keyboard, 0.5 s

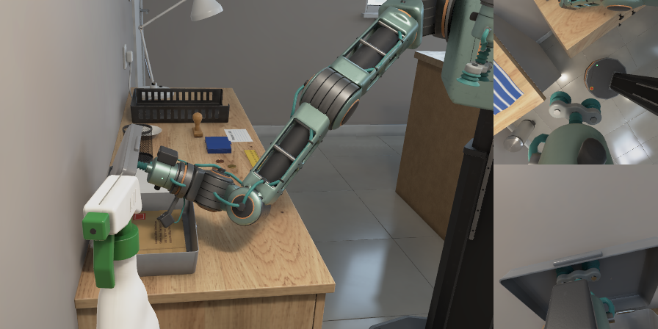R -221 346 852, -91 -38 -15, -16 -1 99, 40. L 340 146 718, -12 99 10, 64 0 77, 40. Camera 535, 2 38 93, 100 -4 0

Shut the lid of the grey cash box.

R> d24 f5 w7 i3 l14 L> a1
